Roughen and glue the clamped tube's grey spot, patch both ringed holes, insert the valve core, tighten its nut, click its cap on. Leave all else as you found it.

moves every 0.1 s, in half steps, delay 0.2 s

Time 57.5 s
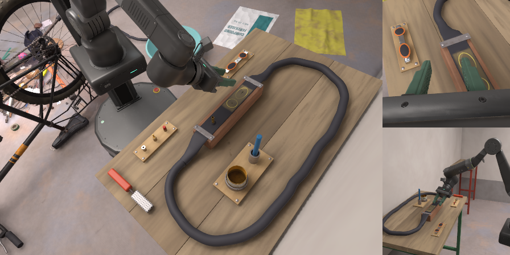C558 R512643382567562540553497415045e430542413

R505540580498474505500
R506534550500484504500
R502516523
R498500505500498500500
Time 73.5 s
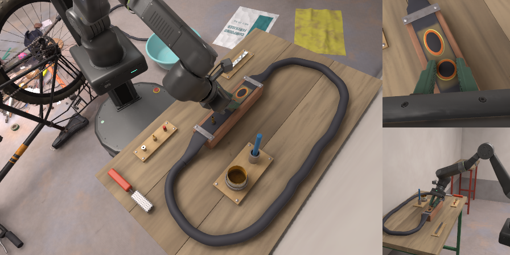C558 R515653364557577530547500412030e438550406

hold
hold
R500496500
R500488500
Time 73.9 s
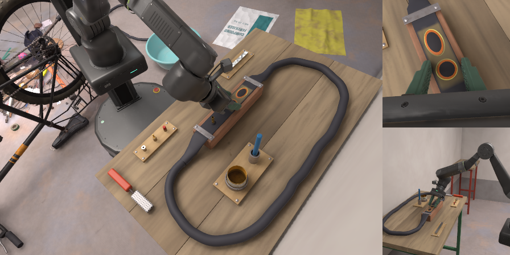C558 R515653364557577530547500412045e438550406

R494484510
R485488525
R482496533
R485502529
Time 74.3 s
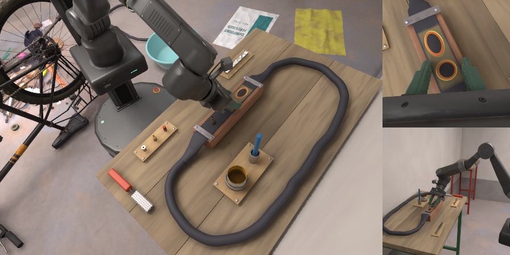C558 R515651364557577530547500412045e437549407

R491508518
R495514507
R499518503
R501522502
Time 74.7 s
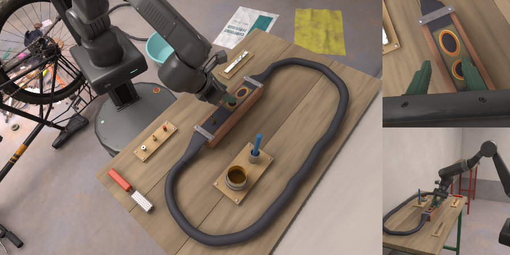C558 R512652370557577530547500412045e435546410

R502528504
R502530504
R502532504
hold
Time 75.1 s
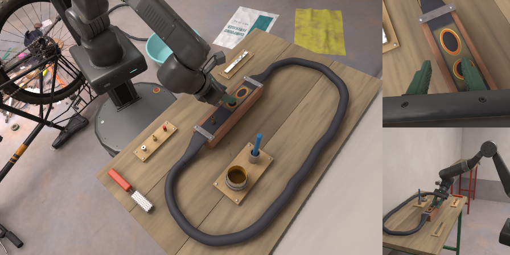C558 R512653370558576529547498412045e436546409

hold
hold
hold
hold
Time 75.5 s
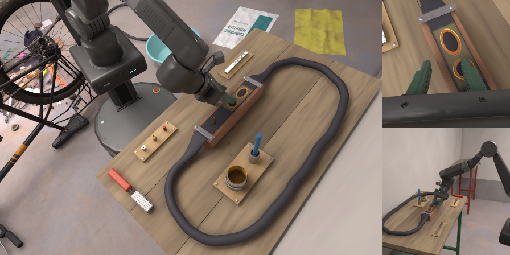C558 R512653370559576528547496412045e435546409

hold
hold
hold
hold
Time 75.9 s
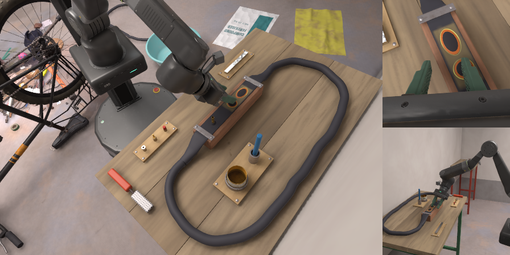C558 R512653370559576528547496412045e435546409

hold
hold
hold
hold
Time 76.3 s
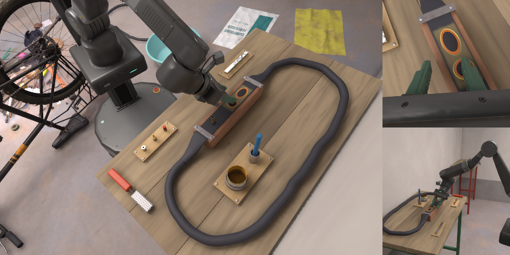C558 R512653370559576528547496412045e435546409

hold
hold
hold
hold
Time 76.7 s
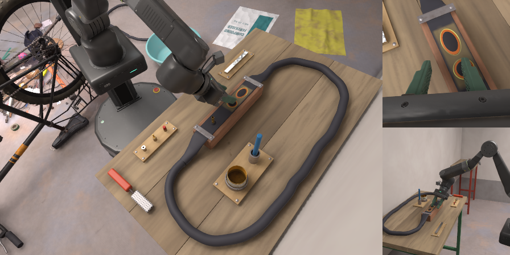C558 R512653370559576528547496412045e435546409

hold
hold
hold
hold
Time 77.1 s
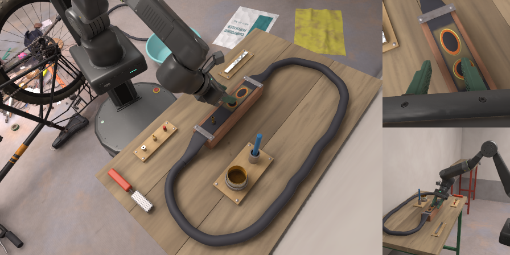C558 R512653370559576528547496412045e435546409

hold
hold
hold
hold
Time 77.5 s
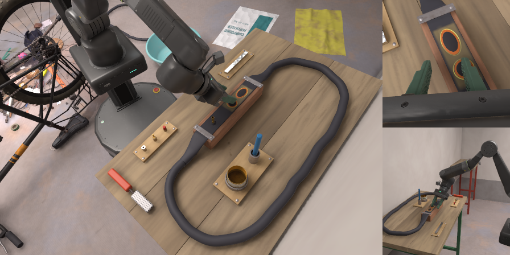C558 R512653370559576528547496412045e435546409

hold
hold
hold
hold
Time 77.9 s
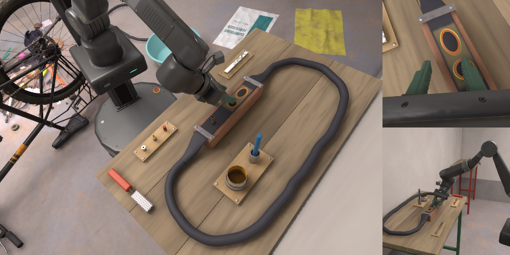C558 R512653370559576528547496412045e435546409

hold
hold
hold
hold
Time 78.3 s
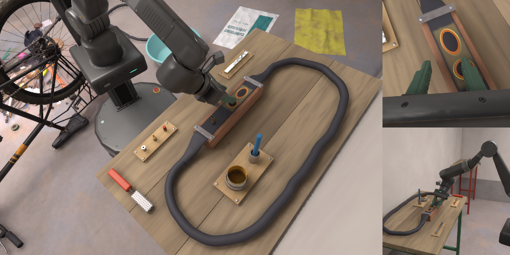C558 R512653370559576528547496412045e435546409

hold
hold
R501518502
R498506501
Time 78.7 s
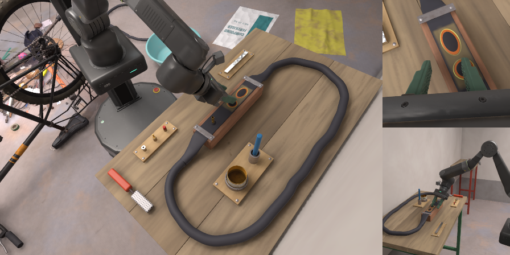C558 R512653370559576528547496412045e435546409

R497492499
R493478499
R477464493503506501500
R456458488501514497500
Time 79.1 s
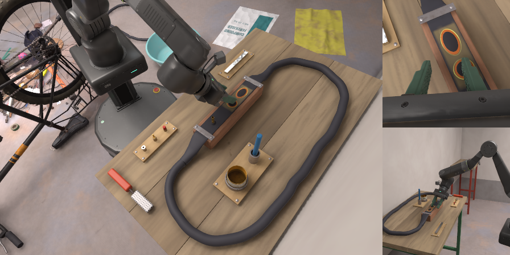C558 R512652370557576530547499412045e435546410

R429462476500526496500
R406470470499534494500
R394478464501540493500
R391484463500544491500
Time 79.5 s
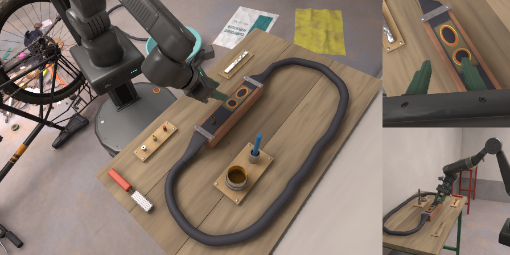C558 R503645367561575524537499407045e427540413

R391490462500546491500
R391494462500546491500
R391498462501546493500
R390502460501546493500
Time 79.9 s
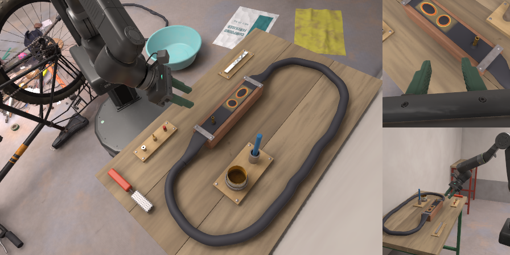C558 R480641359570571503506498400045e411533418

R392510456499542494500
R400520457499538494500
R428534461499530494500
R461542470500520496500
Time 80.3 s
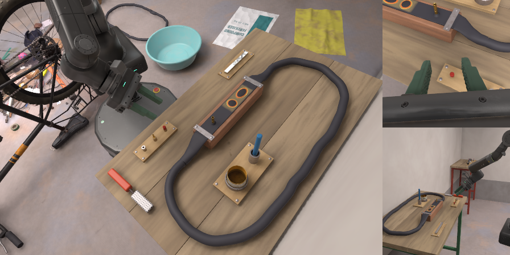C558 R457641350572567479473499404045e400530421

R485530483500510500500
R496510495
hold
R501500502
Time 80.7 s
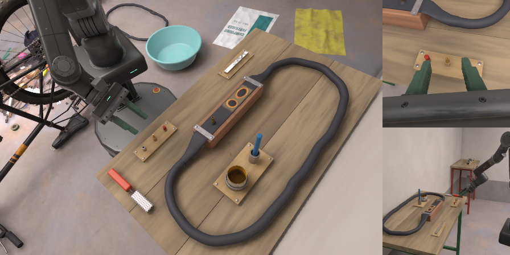C558 R446648343569564468458500409045e398532415

hold
hold
R501500502
R502500504
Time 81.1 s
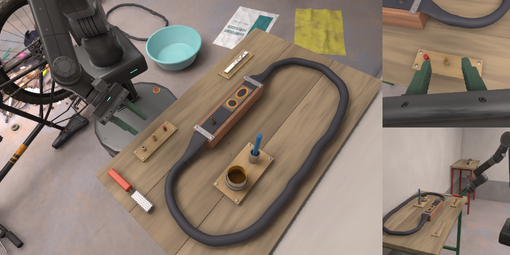C558 R446649343569565468457500410045e398532414

hold
hold
hold
R515522495499502498473
